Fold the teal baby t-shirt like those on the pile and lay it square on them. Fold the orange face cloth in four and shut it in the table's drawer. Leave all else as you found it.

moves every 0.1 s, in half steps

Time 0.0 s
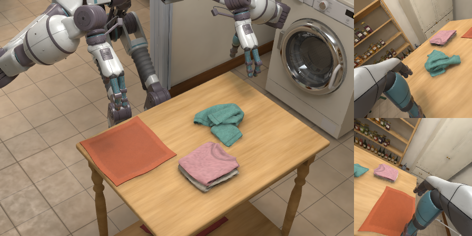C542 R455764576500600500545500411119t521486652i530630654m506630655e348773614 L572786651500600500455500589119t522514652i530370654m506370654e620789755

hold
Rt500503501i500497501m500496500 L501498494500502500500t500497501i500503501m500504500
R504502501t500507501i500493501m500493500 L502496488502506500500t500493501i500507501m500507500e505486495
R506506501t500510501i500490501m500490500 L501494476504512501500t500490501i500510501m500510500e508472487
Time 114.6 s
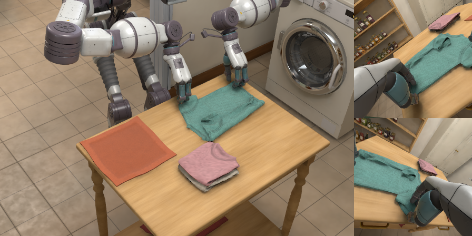C542 R514812633500600500531500405028t521533653i530582654m506582654e414730594 L565812658500600500446500584028t521467654i530418655m506418654e625768770

R500510500 L500506500
hold
hold
L500502500
R500502500
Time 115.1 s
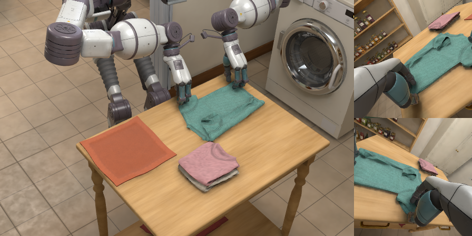C542 R514813633500600500531500405028t521533653i530582654m506582654e415731594 L565813658500600500446500584028t521467654i530418655m506418654e625768770

R500504500 L500504500
R500506500 L500506500
R500506500m499501500 L500506500
R500506500 L500504500
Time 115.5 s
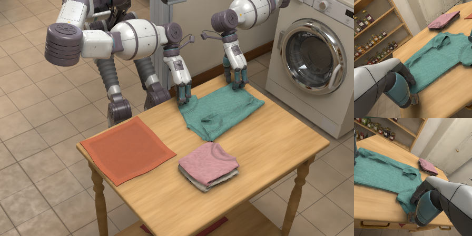C542 R514814633500600500531500405028t521533653i530581654m506582654e415731594 L565814658500600500446500584028t521467654i530418655m506418654e625769770

Ri500501501 L500504500
L502506498
L502506498
Rm501500501
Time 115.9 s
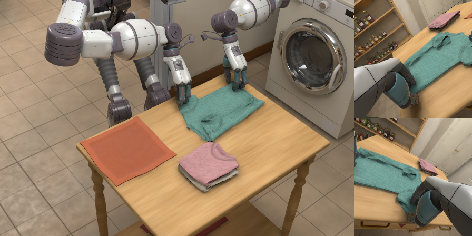C542 R514814633500600499531499405028t521533653i529581655m505583654e415731594 L565815658500600500446500584028t521467654i530419655m506418654e625769770

Ri501502500m501500500 L500504500
Li500499500
Lm500499501
Rt500503500i500499500m500498500 Lt500496499i500501500m500501500
Rt500506500i500497500m500496500 Lt500493499i500504500m500504500
Ri500496500m500496500 Lt500494500m500505500
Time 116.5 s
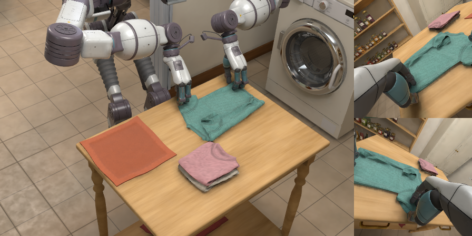C542 R514814633500600499531499405023t521537654i530580654m506580654e415731594 L565815658500600500446500584021t521462653i530420655m506420654e625769770

Rt500506500m500495500 Li500505500
Rt500505499i500496500m500495500 Lt500497500i500505500m500504500
Rt500505499i500496500m500495500 Lt500496500i500505500m500505500
Rt500505500i500496500m500495500 L500506500t500495500i500505500
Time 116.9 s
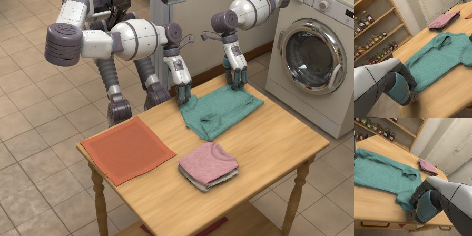C542 R514814633500600499531499405012t521542653i530576654m506575654e415731594 L565815658500600500446500584012t521458653i530426655m506426654e625769770

Ri500496500m500495500 Lt500496500i500505500m500505500
Rt500503500i500496500m500495500 Lt500495500i500505500m500505500
Rt500505500i500496500m500495500 L500504502t500495500i500505500
Rt500505500i500496500m500495500 Lt500495500i500506500m500505500
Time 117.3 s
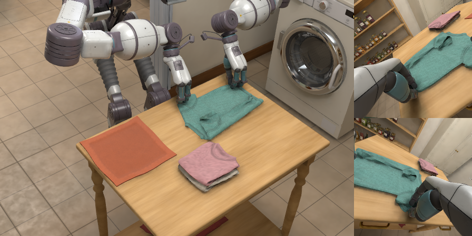C542 R514814633500600499531499405003t522546653i530572654m506569655e415731594 L566815658500600500446500584001t521453654i530431655m506431654e625769770

Ri500496500m500495500 Lt500495500i500506500m500505500
Rt500505500i500496500m500495500 L500506500t500494499i500507499m500505500
Rt500506499i500495500m500494499 Lt500493499m500505500
Rt500507499i500495500 Lt500496499i500504499m500501500
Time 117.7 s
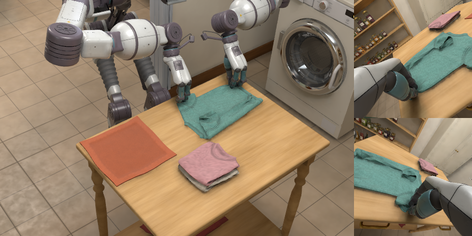C542 R514814633500600499531499405000t522549654i530568655m506564655e415731594 L566815658500600500446500584000t522452654i530434656m506436655e625769770

Rt500505500i500494500 Lt501482494i500512495m500505497
Rt500510497i500494498 L498506502t503468487i499522491m501509495
Rt502525490i499485493m500491496 Lt505458480i498529487m501513493
R500506500t504539482i498476488m501486493 L500504500i498529486
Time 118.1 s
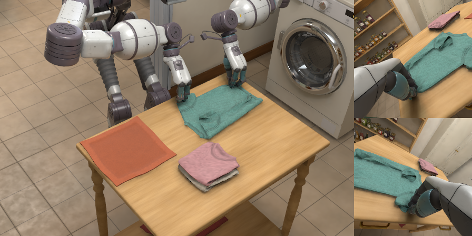C542 R514814633500600500531500405000t522553654i530565654m505562654e415731594 L565815658500600500446500584000t521450654i529435656m506436654e625769770

R500504500t505542480i498473487m501485493
R500504500i498476488m502487493 L500506500
hold
Rt505536481
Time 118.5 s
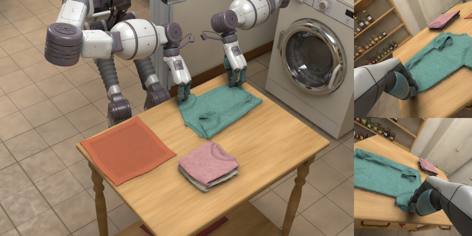C542 R514814633500600500531500405000t524556653i531566655m508560654e415731594 L565815658500600500446500584000t521448654i531439654m506436654e625769770

Lm501513493
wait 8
R500502498 L500502498
R500496498502500500500 L500498498502498502500
R503486496504498501500 L502490498504498503500
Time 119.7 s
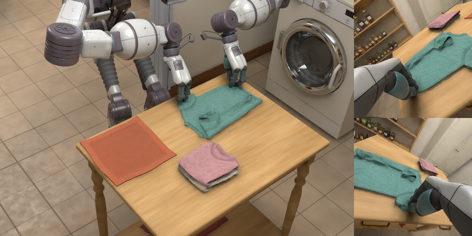C542 R514814633500600500531500405000t524556653i531567655m508560654e414731594 L565815658499600500445499584000t521448654i531439654m507436654e625769770

R503478496504496501500 L502484498
R503472494504496503500 L500480498504500503500
R505470491504496503500 L500480498504500503500
R510468485506494503500 L505484497506500503500
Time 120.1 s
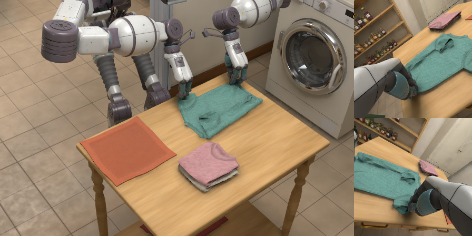C542 R514808632498600503534503406000t524556653i531567655m508560654e411728594 L566811658498600503445496583000t521448654i531439654m507436654e626768768

R512470484508490503500 L505488493508500503500
R515472480508490503500 L508490489507500505500
R518476476508490503500 L508492489507500505500
R520478473508490503500 L510494489507500505500
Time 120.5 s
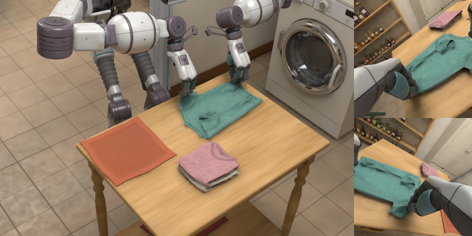C542 R517802628495600508540509409000t524556653i531567655m508560654e408725595 L567809656495600508445490583000t521448654i531439654m507436654e626768765

R522482471508488501500 L510496487505500505500
R522490471508488501500e493494503 L510498487505500505500
R520496473508490503500e498496500 L510500487507500505500e502496488
R522498473507488505500 L510500489507500505500
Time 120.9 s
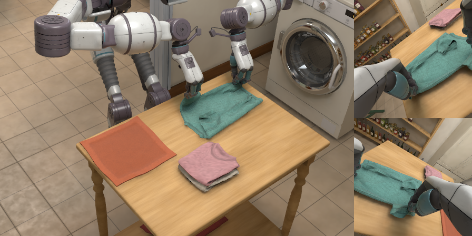C542 R522800622492599514547516413000t524556653i531567655m508560654e407724595 L569808654491599513446484583000t521448654i531439654m507436654e626768762

R524500471508488503500 L508500489506500503500
R523506469508488503500 L507504491508500503500
R525502469506488503500 L508502489507500505500
R525502469505488505500 L508502489507500505500
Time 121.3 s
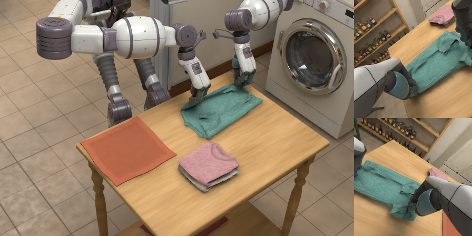C542 R526800616488598518555522419000t524556653i531567655m508560654e408726594 L570808652488598518446478582000t521448654i531439654m507436654e626768760

R524502471507488505500 L507502491507500505500
R522504473507488505500 L507502491505500505500
R520506473508490503500 L507504491505500505500
R520512475506490503500 L507506491507500505500
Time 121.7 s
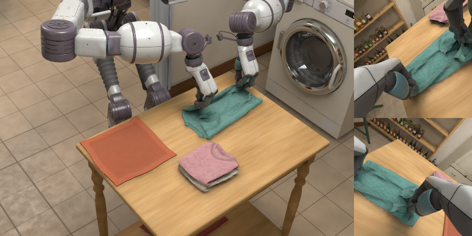C542 R531800610482596522560528425000t524556653i531567655m508560654e412728594 L572809650485596523447473580000t521448654i531439654m507436654e626768757

R520516475505490505500 L507506491507500505500
R520522477505490507500e522506499 L507508491507500505500
R520524477505490505500 L507510491507500505500
R517524480505492505500 L505510493507500505500
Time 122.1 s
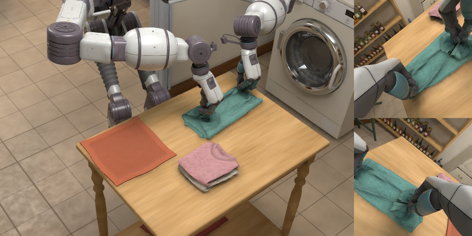C542 R535804605477594525565534432000t524556653i531567655m508560654e416730594 L573810648481594528448466579000t521448654i531439654m507436654e625768754

R512524486505492505500 L505510495506500503500
R510516489 L505504495504500503500
R507508493502496500500 L503502496
R503504496
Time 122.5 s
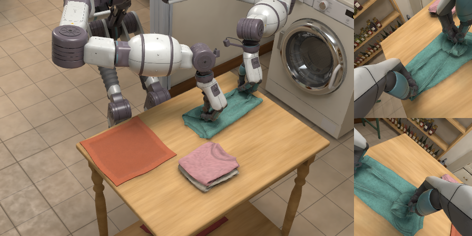C542 R537808603473593526567538436000t524556653i531567655m508560654e419733594 L574811647479593531449462577000t521448654i531439654m507436654e625769753

hold
hold
L500502500
hold
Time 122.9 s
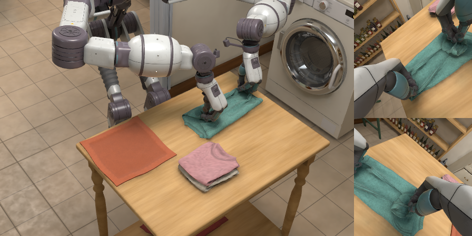C542 R537808603473593526567538436000t524556653i531567655m508560654e419733593 L574812647479593531449462577000t521448654i531439654m507436654e625769753

hold
R500500498500500502500 L502500500
R503500496 L502500498502500500500
R505502495 L503500496
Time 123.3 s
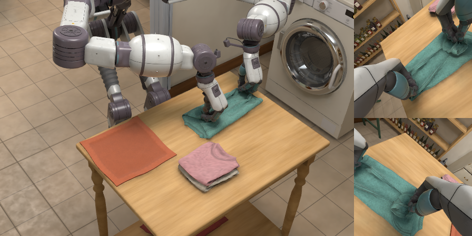C542 R537808602473592526566538436000t524556653i531567655m508560654e420733594 L574812647479592532449462577000t521448654i531439654m507436654e625769752

R507502495 L503500494
R507502493502500502500 L505502495502500500500
R507502491 L507502493
R510504489 L507502491502500502500
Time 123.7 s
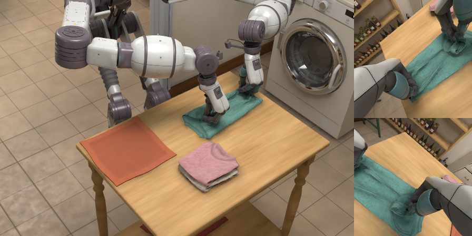C542 R539809600472592527566539436000t524556653i531567655m508560654e422734594 L575812646479592533449461577000t521448654i531439654m507436654e625769751

R509504491502500502500 L507502493502500502500
R507502491 L505502495
R505502493 L505500495
R503502494 L505500495502500500500
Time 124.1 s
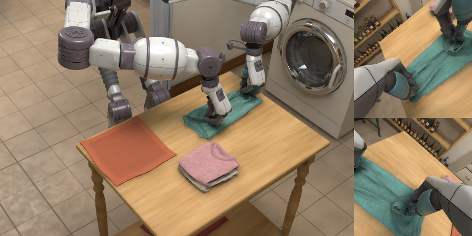C542 R540809599471591528566541436000t524556653i531567655m508560654e424734594 L576812644478591534450460576000t521448654i531439654m507436654e625770750

R503500496
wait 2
R500500500
hold
Rt502535481i497474487 Li497524488
Rt501523489i498484492m498496496 Lt504474488i498514494m500506496
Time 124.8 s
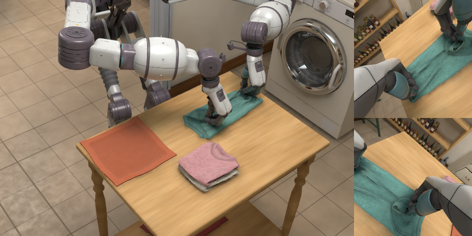C542 R540809599471591528566540436000t524556653i531567655m508560654e424734594 L576812644478591535450459576000t521448654i531439654m507436654e625770749

Rt498496498i499502498m498513500 Lt501498497i499495499m499493499
R500498500t498479500i500511499m498517500 L500498498t500515500i500484501m499485500
Rt498475501i498516500m500523501 Lt501520500i500482500m499483500
Ri499514501m500515501 L500500500m500487501
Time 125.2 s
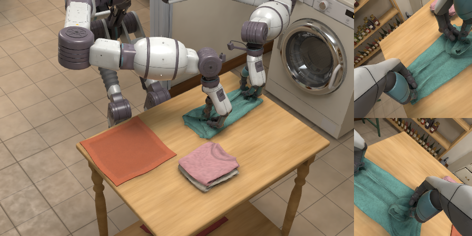C542 R540809599471591528566540436014t522541653i531576654m506576654e424734594 L576812644478591535450459576014t521458653i530426655m506423654e625770749

Rt500492501m500508501 Lt500508501m500495501
Lt500501501
Lt500499500m500501500
R500500498
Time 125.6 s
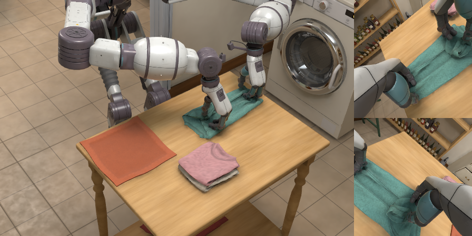C542 R540809599471591528566540436030t521533654i530583655m506584655e424734594 L576812644478591535450459576027t521466653i530419655m506418655e625770749

L500498500
R502498498
L500498498
R500498500 L500498498
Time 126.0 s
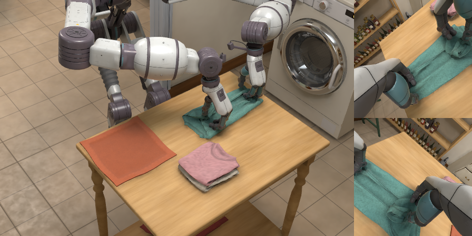C542 R541809598471591528566540436030t521533654i530583655m506584655e424734594 L576812644478591535450459576026t521465653i530419655m506418654e625770749

R500498500
L500498500
hold
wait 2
R505500495 L505500495
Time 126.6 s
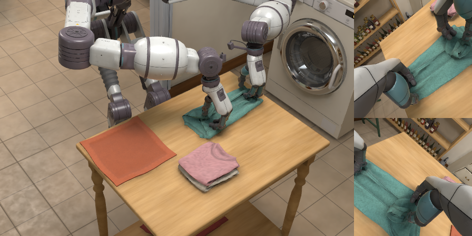C542 R541808598471591528566540436030t521533654i530583655m506584655e424734594 L576811644478591535450459576026t521465653i530419655m506418654e625770749

R510500487 L510500489
R515498482 L514498484
R517494478 L517496480498502500500
R515482478495500493500 L517484480491504495500
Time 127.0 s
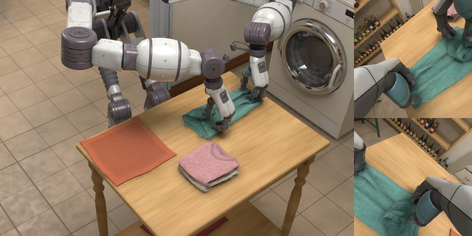C542 R544808595471591528566541436030t521533654i530583655m506584655e427735594 L579811641478591534450459577026t521465653i530419655m506418654e624770747

R511470479488498486500 L514474484483506490500
R503460482484498484500 L510466489479508489500
R495458489484498484500 L507464493481510489500
R491466491490498488500 L507468493485512492500
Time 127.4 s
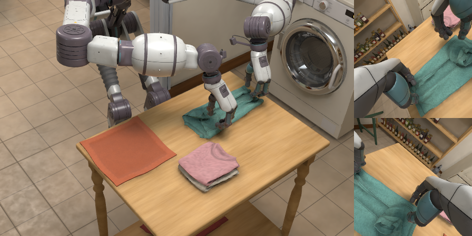C542 R545801591480596519570527434030t521533654i530583655m506584655e422732594 L582805637486596524452473584026t521465653i530419655m506418654e625768750

R486474488493496493500e470486500 L507472491491512495500
R482478485495494493500e465486501 L509476491492512497500e503486508
R476480484497494493500 L509476491492512499500e503484510
R468478483497494493500 L509476493492514499500
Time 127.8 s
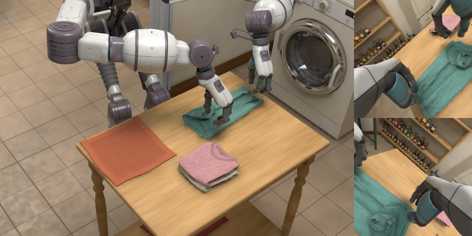C542 R541796587485598514573520435030t521533654i530583655m506584655e415729594 L584799635491598518460480589026t521465653i530419655m506418654e626765752

R462482482495494495500 L507480495494514497500
R458482480495496495500 L509480495492512497500
R454486479497496495500 L508480497492512497500
R449490478497496493500 L508484499492512497500
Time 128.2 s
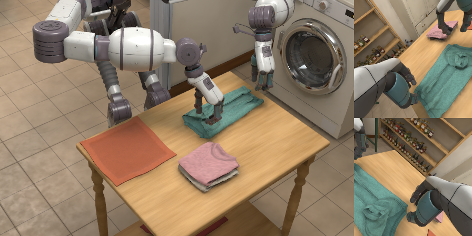C542 R533792583488599510576515437030t521533654i530583655m506584655e403729594 L586795634495599514468485594026t521465653i530419655m506418654e626764755

R444490480497494493500 L506486499492512497500
R444494480497494495500e436502509 L506490501494512499500
R452496483496496497500 L506492503496510499500
R463498489498498498500 L506494503496506499500
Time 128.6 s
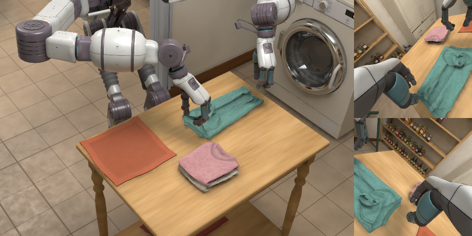C542 R522790579492599506579510440030t521533654i530583655m506584655e390730596 L587792634497599510476490597026t521465653i530419655m506418654e626763758

R475502494498498498500 L502498502498504500500
R486500496
hold
hold
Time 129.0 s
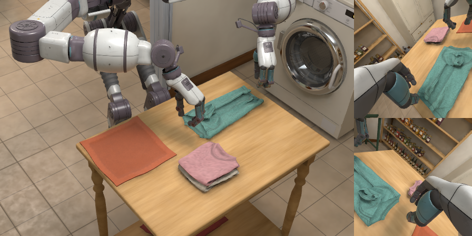C542 R518790578493600505580509440030t521533654i530583655m506584655e386731597 L587792634498600509478491597026t521465653i530419655m506418654e626763759

hold
R505500511 L502500500498502500500
R507502521499500496500 L502500502498506500500
R513502536495498493500 L501502504498512500500
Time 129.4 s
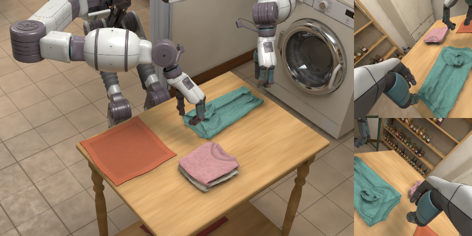C542 R519791580494600505580508440030t521533654i530583655m506584655e386731597 L588792634498600508480492598026t521465653i530419655m506418654e626763760

R515504549493498491500 L501502504498514500500
R519506561494496489500 L501502506498518500500
R523510568492496487500e504508499 L503502507496522499500
R523512568492496487500e508510497 L503504508496522501500
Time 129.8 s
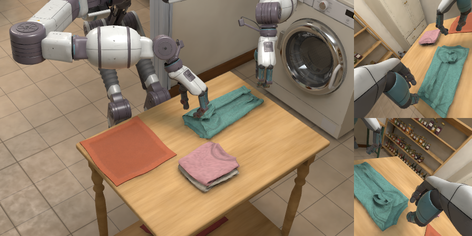C542 R523792592502600499581498442030t521533654i530583655m506584655e386733597 L588792635500600506493494600026t521465653i530419655m506418654e626763763

R521512564492496487500e508512497 L501504508496522501500e499498520
R520514557492498487500e508518497 L499504508496524501500e499492520
R519510553492498485500e508516497 L499502506496524499500
R515518551492496487500e505528495 L499510508498522500500
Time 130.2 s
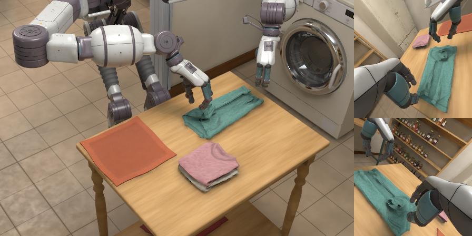C542 R528794604512599492582486444030t521533654i530583655m506584655e388736596 L588793637500600504510496599026t521465653i530419655m506418654e626762767

R516514545492496487500e505528495 L499506506498522502500
R513518536492496487500e503532496 L499506506498522502500
R512514530490496484500e502530500 L499502506496522501500
R506518525492496487500e496536499 L497504508496524499500
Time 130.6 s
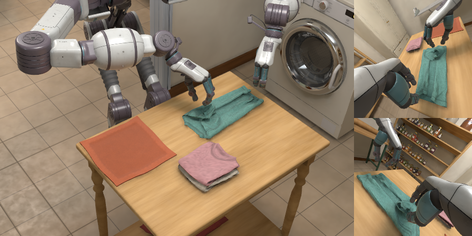C542 R532797612522597486581474448030t521533654i530583655m506584655e389742595 L588794638500600501526499597026t521465653i530419655m506418654e626762770

R503520519492496487500e494536501 L495508507496524499500
R503522508495498491500 L495510505498526502500
R504516503497500493500 L497506504500528502500
R502520502 L495508505500530500500
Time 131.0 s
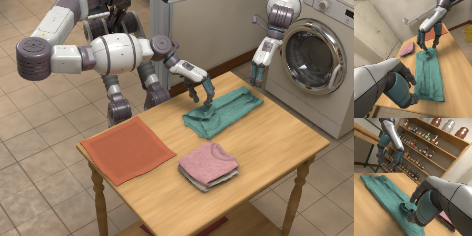C542 R533801614529594482580466450030t521533654i530583655m506584655e388748595 L587796639500600499544501590026t521465653i530419655m506418654e626763770

R502522502 L493510507500530500500
R502522500 L493510507500530500500
R504524499 L495510507502530500500
R505522497 L495508505502526500500
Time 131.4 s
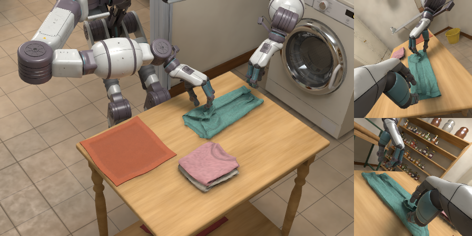C542 R533806614529594482580466450030t521533654i530583655m506584655e388752595 L585798641500600499563500578026t521465653i530419655m506418654e626765768

R503518496 L495508503500522500500
R500514498 L495506503500516500500
R500510498 L495504503502512500500
hold
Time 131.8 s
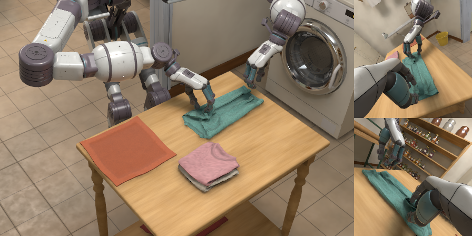C542 R534809613529594482580466450030t521533654i530583655m506584655e389754595 L585799642500600499573500569026t521465653i530419655m506418654e626767766

hold
L500500500500500500500
hold
hold
R504500499
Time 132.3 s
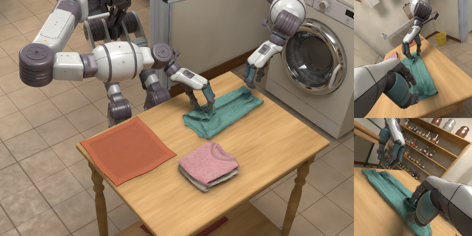C542 R534809613529594482580466450030t521533654i530583655m506584655e389754595 L584799642500600500573500568026t521465653i530419655m506418654e626767765

R509500495
R513500492
R516498490500498500500
R520498487
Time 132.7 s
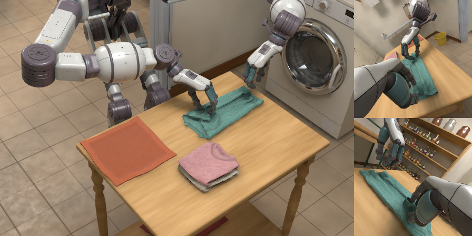C542 R537809612529594482580466451030t521533654i530583655m506584655e391754595 L584799642500600500573500568026t521465653i530419655m506418654e626767765

R524498485
R526498486
R526496486e523490495
R524496485
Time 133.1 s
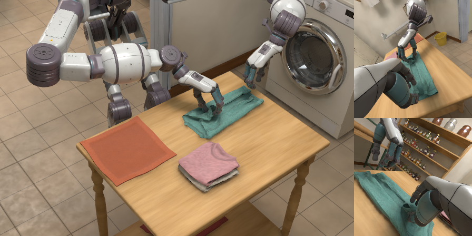C542 R542808608529594482580466450030t521533654i530583655m506584655e395753594 L584799642500600500573500568026t521465653i530419655m506418654e626767765

R524494485
R526492486
R527494484
R527498484
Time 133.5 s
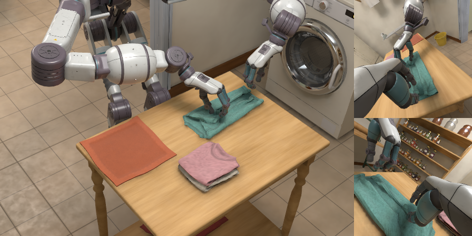C542 R548807605529594483580466451030t521533654i530583655m506584655e400752593 L584799642500600500573500568026t521465653i530419655m506418654e626767765

R529500484
R528500486
R526500486
R524500487
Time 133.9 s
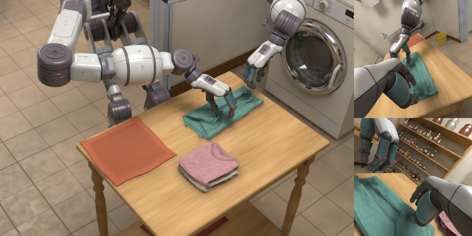C542 R553807602529594483580466450030t521533654i530583655m506584655e405752593 L584799642500600500573500568026t521465653i530419655m506418654e626767765

R520498487
R516494490
R514486490
R513478492
